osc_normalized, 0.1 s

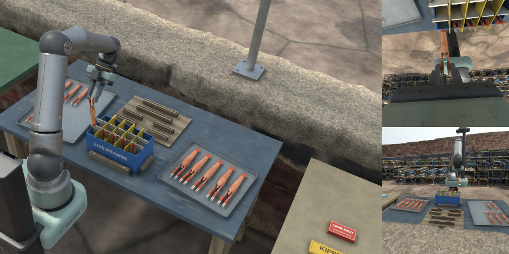R 425 102 307, -61 0 -79, 0 -100 1, 25. Base. Camera -639 -761 1401, 69 27 -67, 45 -88 11

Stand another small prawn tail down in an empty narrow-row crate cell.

[0.003, -0.001, -0.038, 0.000, 0.000, 0.000, 0.64, 0.000, 0.000, 0.000]
